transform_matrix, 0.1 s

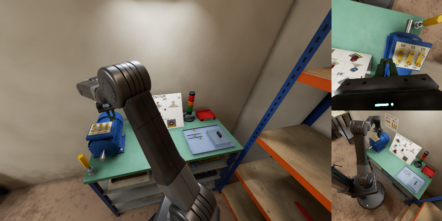R 303 546 277, 1 -1 -100, -77 64 -1, 12. Base. Camera -89 36 739, 75 31 -59, 38 -93 0
matrix: -0.637 -0.771 0.006 0.303 -0.771 0.637 -0.007 0.546 0.001 -0.009 -1.000 0.277; gripper: 0.012
base: 0.000 0.000 0.000

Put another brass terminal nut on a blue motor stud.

matrix: -0.493 -0.870 0.003 0.286 -0.870 0.493 0.001 0.583 -0.002 -0.002 -1.000 0.275; gripper: 0.000
